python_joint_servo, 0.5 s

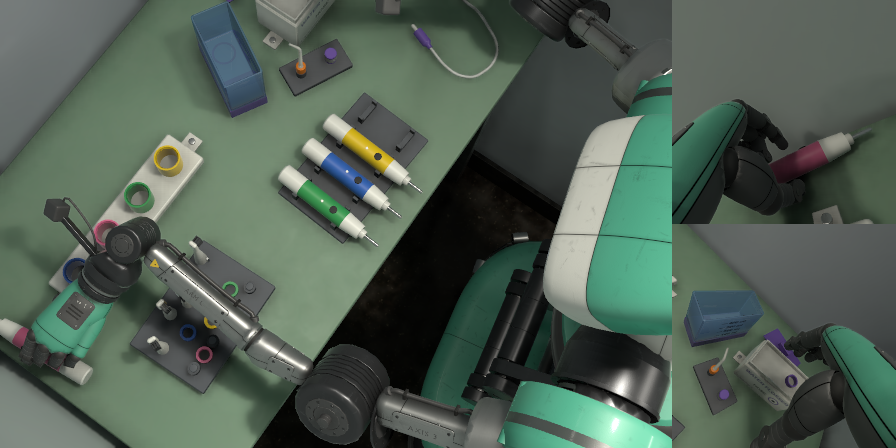R joints 75 32 -20 107 41 -115 28, 575 -224 209, 0 0 -100, 100 0 0, 96, tips 15 -12 123, 21 106 124, 4 106 125, -13 107 122, -28 104 102. L joints 80 10 -35 40 -26 -89 97, 762 354 31, 29 37 -88, -8 -91 -41, 23, tips 15 -20 124, 15 -73 125, 6 -43 75, -10 -40 66, -21 -39 59. Torso joints 140. Base. Camera 344 348 1309, 9 -24 -97, -91 -42 2
right.servo_j([1.317, 0.558, -0.345, 1.871, 0.711, -2.011, 0.495])
right.gripper.move(0.096)
right.move_thumb(0.015, -0.012, 0.123)
right.move_index(0.021, 0.106, 0.124)
right.move_middle(0.004, 0.106, 0.125)
right.move_ring(-0.013, 0.107, 0.122)
right.move_little(-0.028, 0.104, 0.102)
left.servo_j([1.396, 0.169, -0.617, 0.703, -0.459, -1.558, 1.689])
left.gripper.move(0.023)
left.move_thumb(0.015, -0.020, 0.124)
left.move_index(0.015, -0.073, 0.125)
left.move_middle(0.006, -0.043, 0.075)
left.move_ring(-0.010, -0.040, 0.066)
left.move_little(-0.021, -0.039, 0.059)
torso.move(0.140)
base.move(0.000, 0.000, 0.000)

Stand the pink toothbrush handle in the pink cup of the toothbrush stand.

left.servo_j([1.401, 0.191, -0.536, 0.716, -0.376, -1.538, 1.653])
left.move_index(0.016, -0.073, 0.125)
left.move_ring(-0.009, -0.040, 0.066)
left.move_little(-0.021, -0.040, 0.059)
